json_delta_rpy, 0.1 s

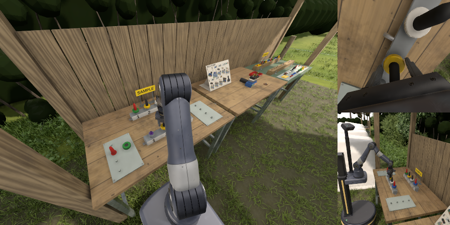R 499 -171 944, -1 0 -100, -71 -71 1, 63. Base. Camera 11 107 1579, 62 -41 -67, -55 -84 0

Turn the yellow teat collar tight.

{"arm": {"rotation": {"roll": 0.2, "pitch": -0.2, "yaw": 11.1}}}
